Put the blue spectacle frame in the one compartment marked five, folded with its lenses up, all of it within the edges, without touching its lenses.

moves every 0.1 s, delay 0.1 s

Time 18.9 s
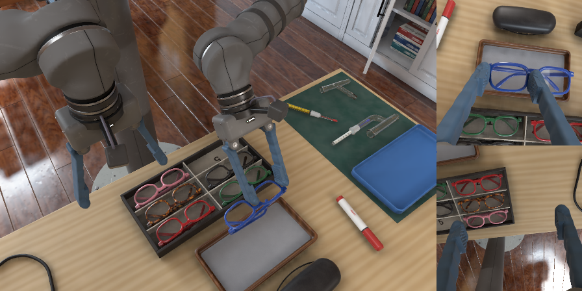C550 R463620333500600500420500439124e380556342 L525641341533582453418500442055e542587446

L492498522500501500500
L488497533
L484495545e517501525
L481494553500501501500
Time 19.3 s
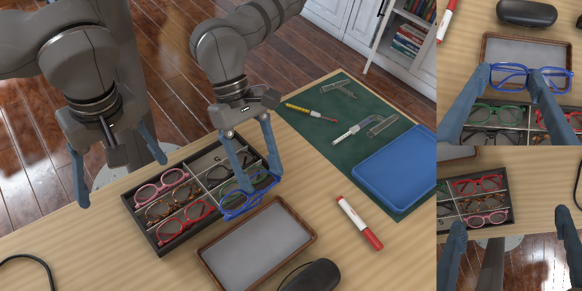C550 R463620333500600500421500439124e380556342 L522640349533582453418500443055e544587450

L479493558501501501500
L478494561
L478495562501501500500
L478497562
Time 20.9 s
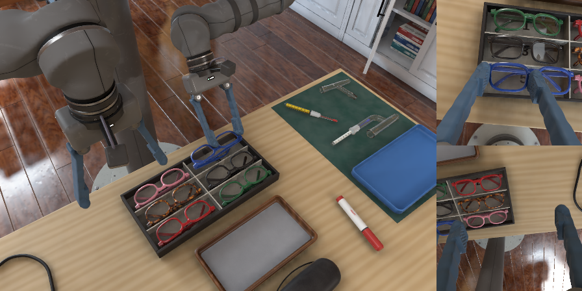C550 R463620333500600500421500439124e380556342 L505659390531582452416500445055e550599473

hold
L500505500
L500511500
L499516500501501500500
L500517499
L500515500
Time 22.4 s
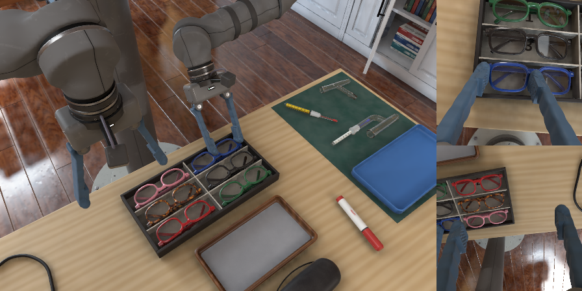C550 R463620333500600500421500439124e380556342 L505666390531582452416500446062e548602474

L501498500
L500494500
L499485501
L498476503
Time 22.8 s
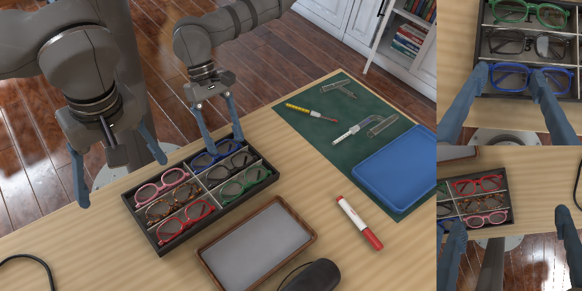C550 R463620333500600500421500439124e380556342 L505665390531582453416500446060e549601474

L496465507e506489496
L493454511e507486494
L491448515e507484492
L489447518e506484490
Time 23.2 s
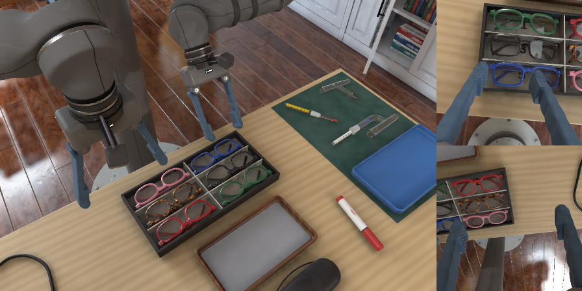C550 R463620333500600500421500439124e380556342 L504653392531582452416500446060e550599474

L490453517
L491463514
L494476509
hold
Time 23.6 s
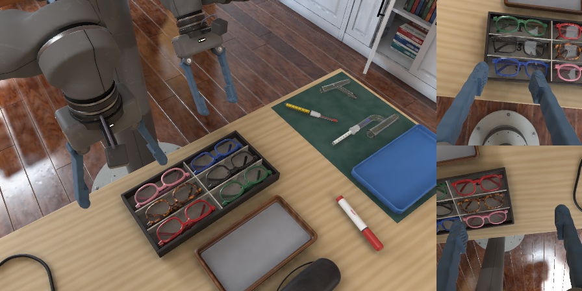C550 R463620333500600500420500439124e380556342 L500638397530582452416500446060e552594471

hold
hold
hold
hold
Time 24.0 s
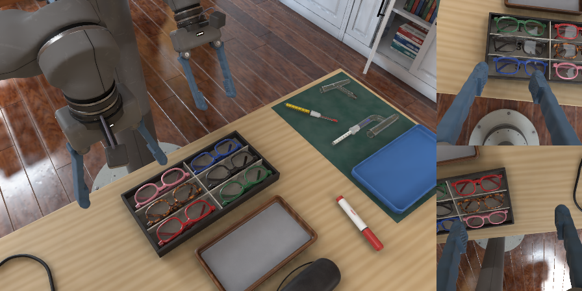C550 R463620333500600500420500439124e380556342 L500636398531582453416500446060e552593469

hold
hold
hold
hold
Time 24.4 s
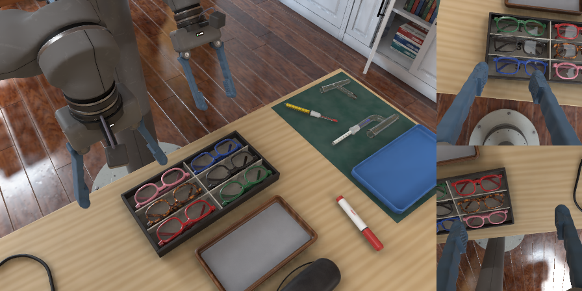C550 R463620333500600500421500439124e380556342 L500636398531583453416500446060e552593469

hold
hold
hold
hold
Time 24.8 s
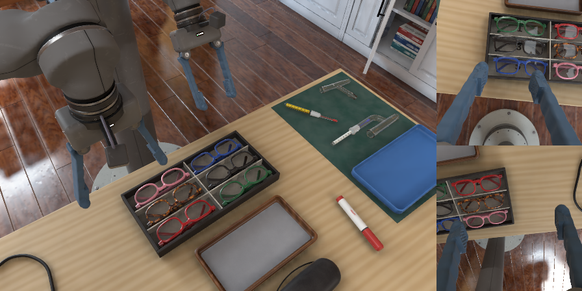C550 R463620333500600500421500439124e380556342 L500637398531583453416500446060e552593469

done
